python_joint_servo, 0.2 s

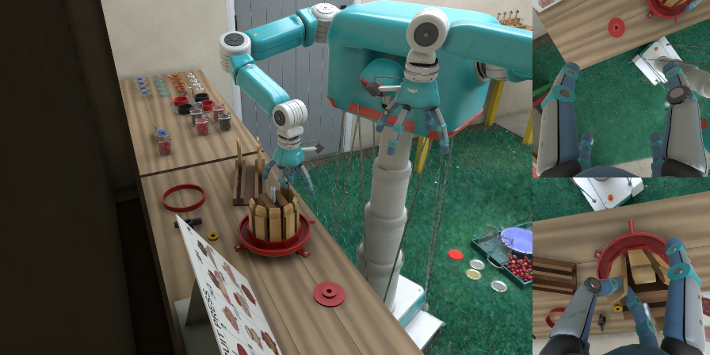R joints 78 36 -91 103 -102 72 -107, 401 -102 980, 3 -2 -100, 98 21 2, 2, tips 0 -8 122, 76 0 122, 0 8 123, -75 0 121. L joints 88 68 -62 113 -74 99 -23, 400 242 1244, 1 1 -100, 0 -100 -1, 126, tips 0 73 123, 73 0 123, 0 -73 123, -73 0 123. Torso joints 598. Base. Camera 1166 615 1664, -58 -61 -53, -71 70 -3
right.servo_j([1.367, 0.622, -1.582, 1.794, -1.781, 1.260, -1.872])
right.gripper.move(0.002)
right.move_thumb(0.000, -0.008, 0.122)
right.move_index(0.076, 0.000, 0.122)
right.move_middle(0.000, 0.008, 0.123)
right.move_ring(-0.075, 0.000, 0.121)
left.servo_j([1.531, 1.184, -1.080, 1.980, -1.286, 1.727, -0.408])
left.gripper.move(0.126)
left.move_thumb(0.000, 0.073, 0.123)
left.move_index(0.073, 0.000, 0.123)
left.move_middle(0.000, -0.073, 0.123)
left.move_ring(-0.073, 0.000, 0.123)
torso.move(0.598)
base.move(0.000, 0.000, 0.000)

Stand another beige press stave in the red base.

right.servo_j([1.346, 0.607, -1.596, 1.773, -1.804, 1.243, -1.875])
right.gripper.move(0.000)
right.move_thumb(0.000, -0.004, 0.120)
right.move_middle(0.000, 0.002, 0.120)
right.move_ring(-0.076, 0.000, 0.121)
